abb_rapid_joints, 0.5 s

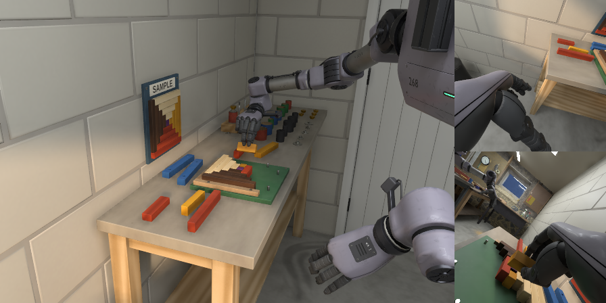R joints 0 65 57 138 -91 -105, 356 -535 951, 23 51 -83, 34 76 56, 17, tips 15 30 124, 22 62 125, 5 63 125, -12 43 55, -28 40 51. L joints -34 12 135 -145 70 -153, 236 68 930, -19 -63 -75, -96 -5 28, 96, tips 15 12 123, 26 -105 124, 5 -106 125, -16 -106 122, -40 -102 103. Torso joints 760. Base. Camera 514 674 1387, -7 -93 -36, -100 6 2
T_ROB_R: MoveAbsJ [-0.2,64.6,57.2,138.3,-91.4,-104.8], vmax, fine, tool0;
T_ROB_R: g_MoveTo 17.3;
T_ROB_R: Set_thumb [14.7,30.2,124.1];
T_ROB_R: Set_index [21.8,62.1,125.5];
T_ROB_R: Set_middle [5.0,62.8,124.8];
T_ROB_R: Set_ring [-11.8,42.9,55.3];
T_ROB_R: Set_little [-27.7,40.0,51.0];
T_ROB_L: MoveAbsJ [-34.2,11.5,134.8,-144.6,69.5,-152.9], vmax, fine, tool0;
T_ROB_L: g_MoveTo 96.0;
T_ROB_L: Set_thumb [15.0,12.0,123.1];
T_ROB_L: Set_index [25.9,-105.4,124.4];
T_ROB_L: Set_middle [5.0,-106.2,125.3];
T_ROB_L: Set_ring [-16.1,-106.3,121.7];
T_ROB_L: Set_little [-39.7,-102.0,103.2];
Set_torso [759.9];
Set_base [0.0,0.0,0.0];

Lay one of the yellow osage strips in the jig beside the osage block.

T_ROB_R: MoveAbsJ [11.3,55.4,42.0,124.3,-98.8,-110.8], vmax, fine, tool0;
T_ROB_R: g_MoveTo 2.8;
T_ROB_R: Set_thumb [16.6,41.8,120.8];
T_ROB_R: Set_index [20.8,55.7,123.5];
T_ROB_R: Set_middle [5.0,57.4,122.9];
T_ROB_R: Set_ring [-11.6,42.6,55.6];
T_ROB_R: Set_little [-27.5,40.1,50.9];
T_ROB_L: MoveAbsJ [-34.3,11.4,134.8,-144.6,69.5,-153.0], vmax, fine, tool0;
Set_base [-0.1,-0.2,0.0];
